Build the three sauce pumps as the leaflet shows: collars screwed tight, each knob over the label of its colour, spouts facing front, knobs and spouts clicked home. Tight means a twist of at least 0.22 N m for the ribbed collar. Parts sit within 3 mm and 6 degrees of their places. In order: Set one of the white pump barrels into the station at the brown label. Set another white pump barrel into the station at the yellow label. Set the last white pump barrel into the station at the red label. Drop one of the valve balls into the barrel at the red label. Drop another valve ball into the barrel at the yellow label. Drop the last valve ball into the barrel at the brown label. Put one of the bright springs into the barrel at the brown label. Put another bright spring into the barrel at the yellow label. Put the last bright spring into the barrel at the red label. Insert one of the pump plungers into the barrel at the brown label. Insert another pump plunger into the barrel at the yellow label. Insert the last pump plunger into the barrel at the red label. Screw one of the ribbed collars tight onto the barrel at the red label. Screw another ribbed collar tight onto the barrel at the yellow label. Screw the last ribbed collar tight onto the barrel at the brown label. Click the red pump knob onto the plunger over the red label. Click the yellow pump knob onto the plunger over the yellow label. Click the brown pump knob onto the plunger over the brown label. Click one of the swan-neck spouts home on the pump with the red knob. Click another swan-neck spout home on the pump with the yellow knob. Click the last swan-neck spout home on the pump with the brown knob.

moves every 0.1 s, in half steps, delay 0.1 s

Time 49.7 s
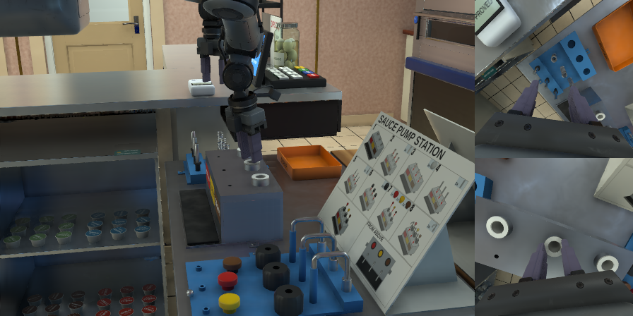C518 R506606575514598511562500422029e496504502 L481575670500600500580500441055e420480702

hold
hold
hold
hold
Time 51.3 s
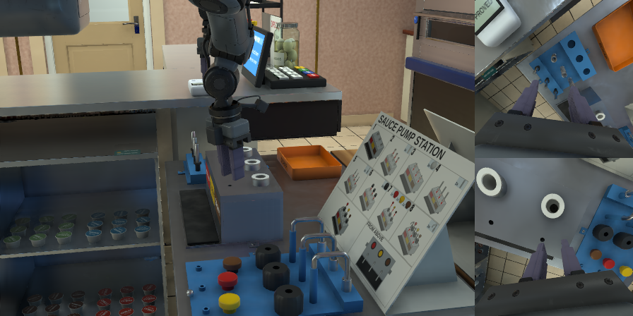C518 R493605536508599507562500422029e490499467 L481575670500600500580500441055e420480702

R469528401496500505500e456498422
R469536406e451504427
R471544408497500503500e452508438
R470550410496500505500e447518441
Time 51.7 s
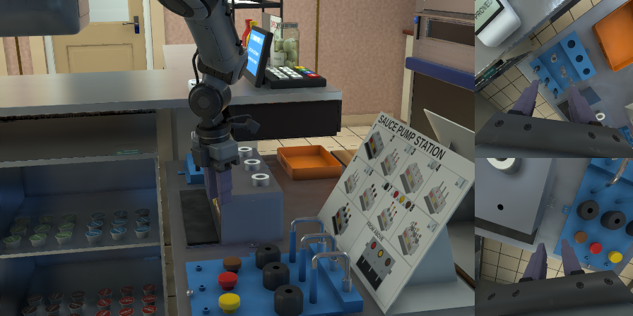C518 R486611515506600505562500422029e480499450 L481575670500600500580500441055e420479702

R472554412497500503500e438526440
R472556412497500503500e439522445
R472554412497500503500e439522453
R475552415497500503500
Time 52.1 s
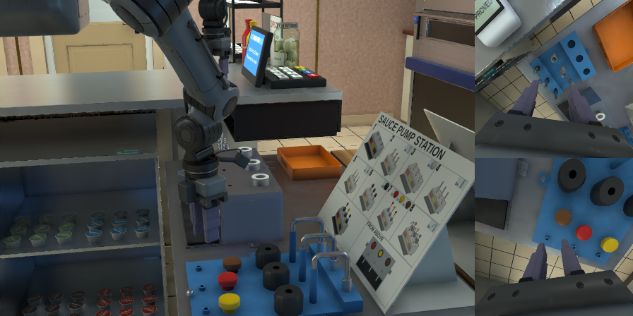C518 R480623495502600502562500422029e468504437 L481575670500600500580500441055e420480702

R476548420
R481538438498500501500
R485526458
R495512482
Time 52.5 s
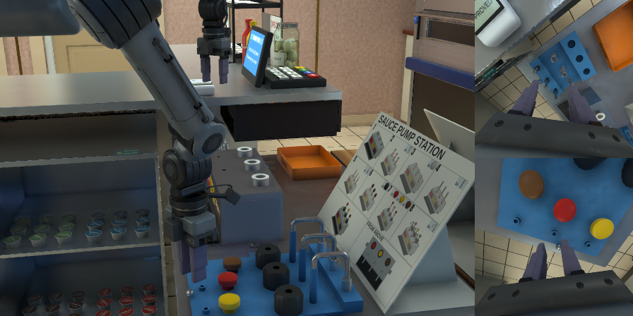C518 R474633478500600500562500422029e459506431 L481575670500600500580500441055e420480702

hold
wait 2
R500500500
R500502500
R498514499
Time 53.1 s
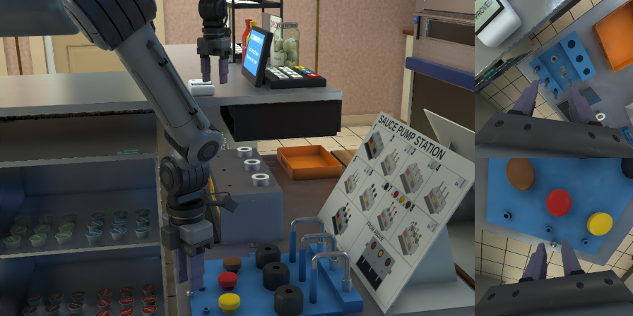C518 R474634476500600500562500422029e458506430 L481575670500600500580500441055e420480702

R496524499
R496528499
R498524499
R500514500
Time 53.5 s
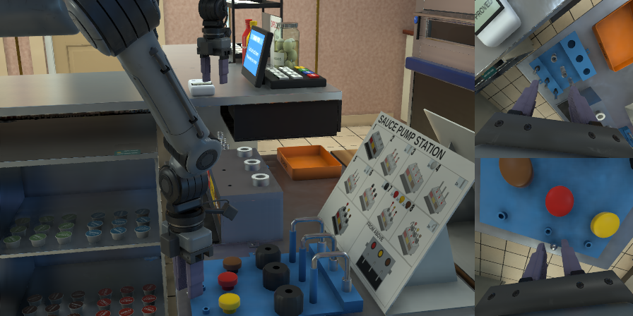C518 R473639476500600500562500422029e459509432 L481575670500600500580500441055e420480701

hold
hold
R500500500500500500481
hold
hold
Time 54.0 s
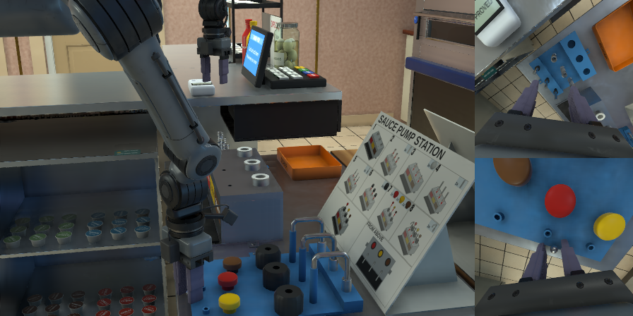C518 R473641476500600500562500422029e459510433 L481575670500600500580500441055e420480701

hold
hold
hold
R500500500500500500497
R500500500500500500497
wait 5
R501484502
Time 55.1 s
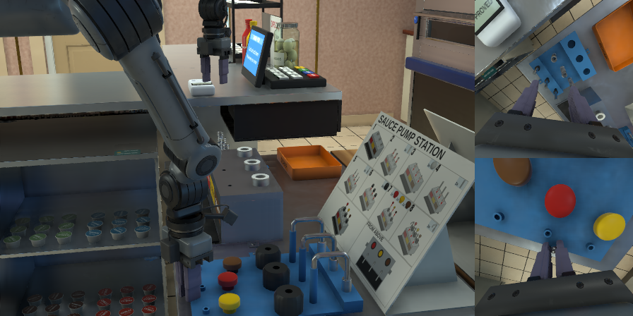C518 R473641476500600500562500422013e459510433 L481575670500600500580500441055e420480702

R504466507
R514452525
R526444547
R535446566
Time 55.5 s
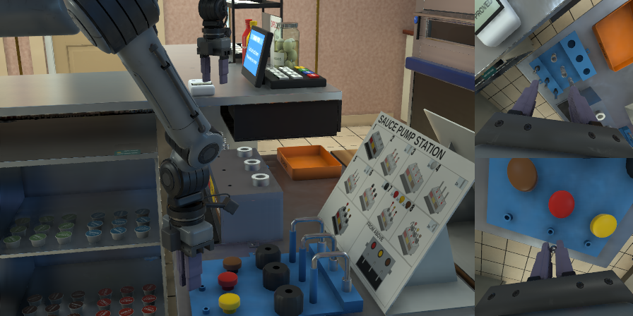C518 R474634478500600500562500422013e459507431 L481575670500600500580500441055e420480702

R538450576
R539452580499500502500
R539452580
R541452579
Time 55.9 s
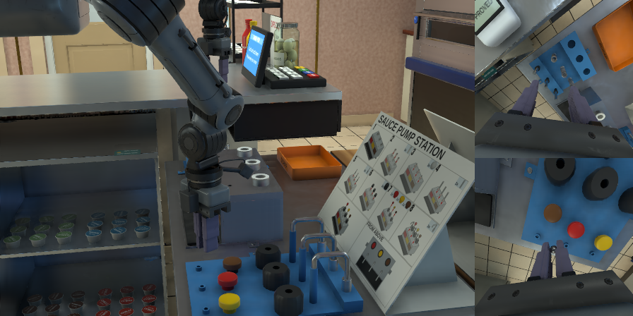C518 R482622494500600500562500422013e467506438 L481575670500600500580500441055e420480702

R541452579
R541454581
R540458583
R542466585
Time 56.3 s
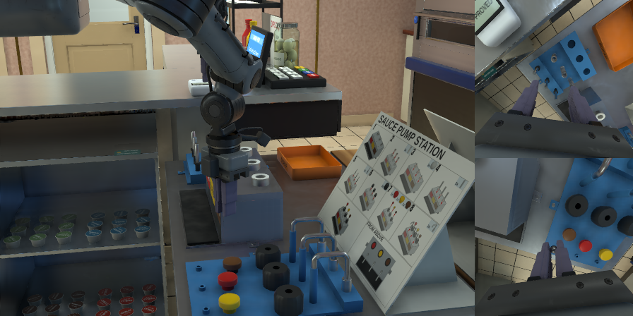C518 R491612512500600500562500422013e479505449 L481575670500600500580500441055e421480701

R543472588e548492579
R543478588e543494581
R545482588e536496582
R542488585e530498582
